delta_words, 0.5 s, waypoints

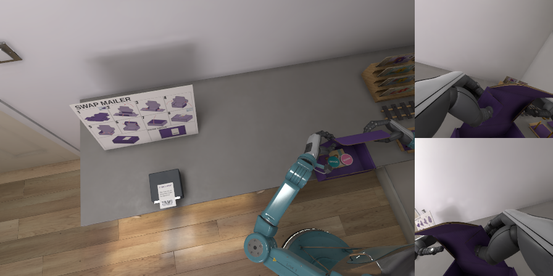R 629 861 347, -92 34 -19, -22 -8 97, 9, tips 16 36 122, 21 58 123, 4 62 123. L 481 862 318, 92 34 19, 17 8 -98, 8, tips 16 -36 121, 20 -59 123, 4 -61 124. Base. Camera 1812, 0 93 36, 100 0 0

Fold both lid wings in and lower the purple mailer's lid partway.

R left 1 up 1 away 7 tipaway 0 close 9t500510498i500491498m500494500 L left 2 up 1 away 4 tipnear 1 ccw 1 close 8t500491498i500509498m500506499 B500500500
